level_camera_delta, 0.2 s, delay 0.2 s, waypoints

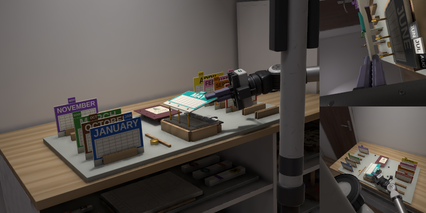R 128 297 1167, -97 19 -14, 17 98 10, 2. Base. Camera 418, -2 26 97, 100 8 0

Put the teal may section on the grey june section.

R500518500501499500498 B500500500
